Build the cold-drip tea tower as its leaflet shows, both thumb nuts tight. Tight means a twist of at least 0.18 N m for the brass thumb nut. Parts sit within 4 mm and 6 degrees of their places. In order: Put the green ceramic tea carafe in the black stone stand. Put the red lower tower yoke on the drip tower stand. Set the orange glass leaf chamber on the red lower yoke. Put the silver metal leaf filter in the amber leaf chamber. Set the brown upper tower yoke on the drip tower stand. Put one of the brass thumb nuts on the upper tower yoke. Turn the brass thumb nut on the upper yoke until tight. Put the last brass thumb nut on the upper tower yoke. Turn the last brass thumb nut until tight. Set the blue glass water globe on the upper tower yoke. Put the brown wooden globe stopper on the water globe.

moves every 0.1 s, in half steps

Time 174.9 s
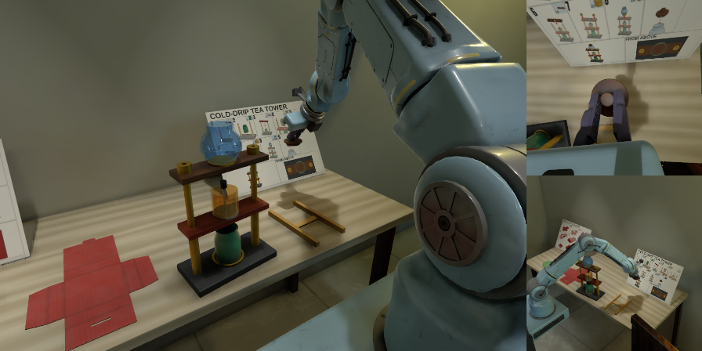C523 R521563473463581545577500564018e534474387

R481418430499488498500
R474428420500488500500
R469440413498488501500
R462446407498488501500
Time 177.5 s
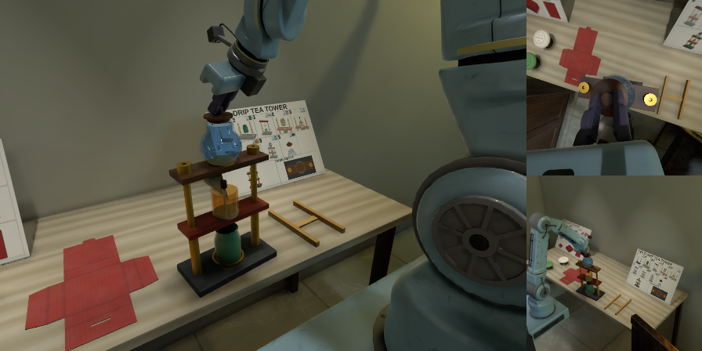C523 R478528395449580531552500586018e534433326

R500510500
R500510500
R500510500
R500510500
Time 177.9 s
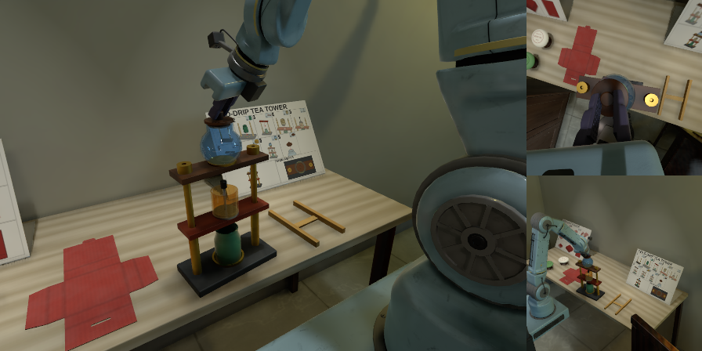C523 R478531395449580531552500586018e533433328

R500510500
R500510500
R500500500
hold
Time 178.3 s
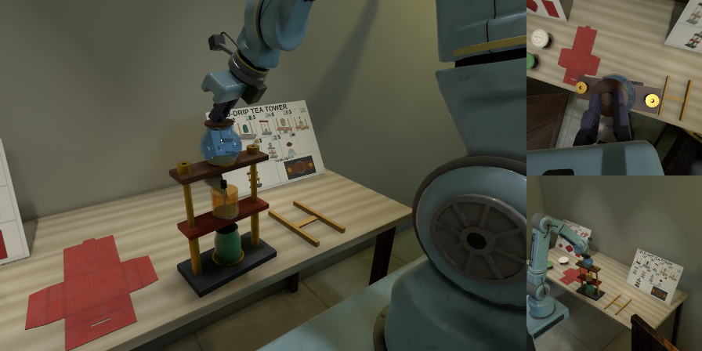C523 R478531395448580531552500586018e533434328

hold
hold
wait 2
R500500500500500500514
hold
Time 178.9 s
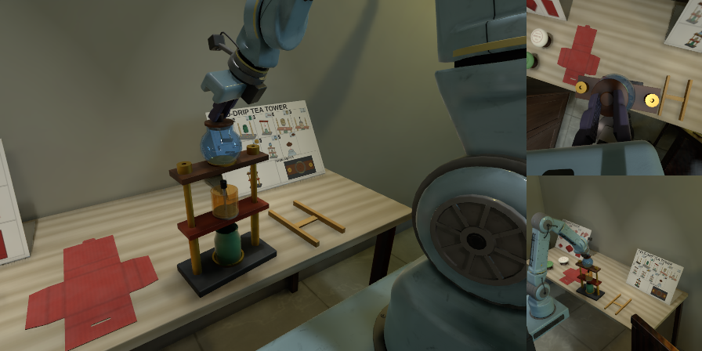C523 R478531395449580531552500586023e533434328

hold
hold
hold
hold
R504494499499500498540
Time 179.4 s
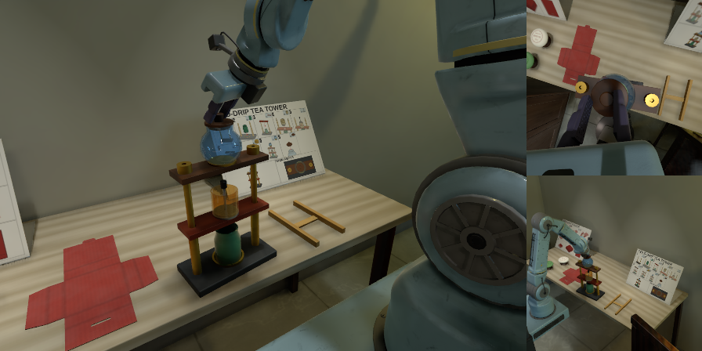C523 R478531395449580531552500586032e533434328

R512486499
R520470493
R525456487
R530438480
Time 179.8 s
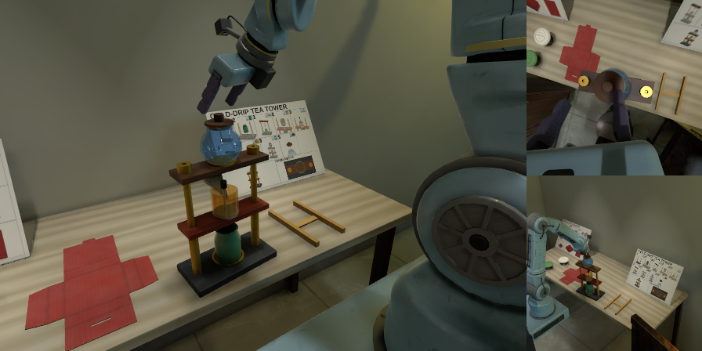C523 R482523393449580531551500586072e537432323

R532428479
R528428484
R522434489
R513454493500500500500
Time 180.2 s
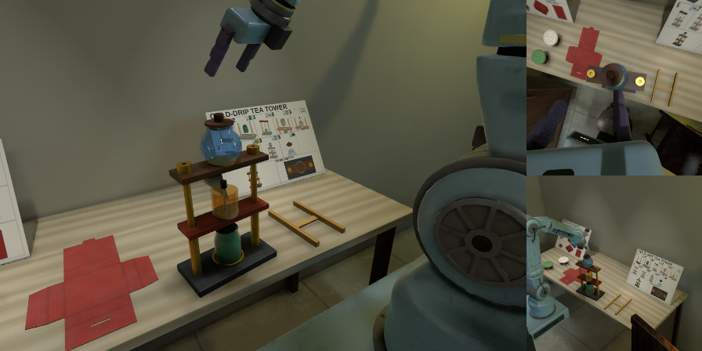C523 R488510390449580531551500586072e547429311

R506472495
R502488499
R500496500
hold
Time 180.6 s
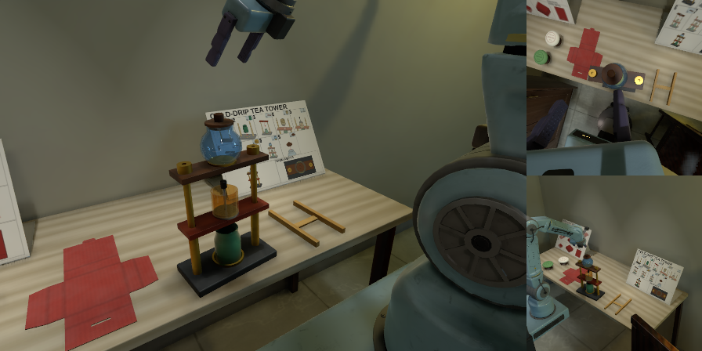C523 R489506390449580531551500586072e549429308

hold
hold
hold
hold
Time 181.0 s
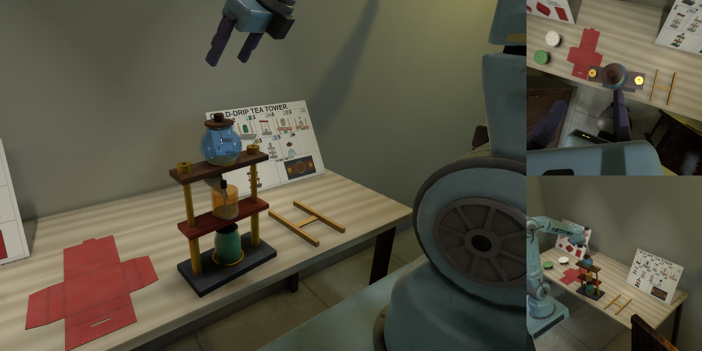C523 R489506390449580531551500586072e549429308

hold
hold
hold
hold
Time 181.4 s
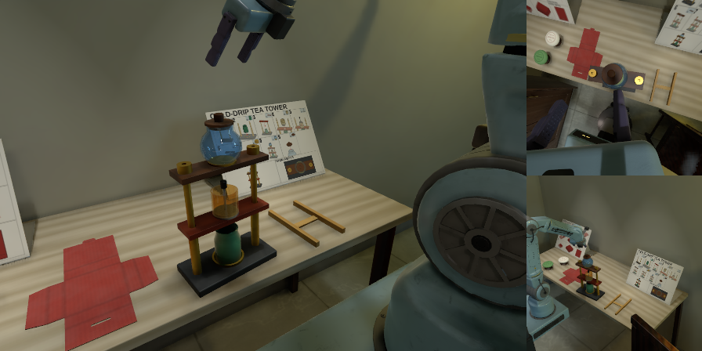C523 R489506390449580531551500586072e549429308

done
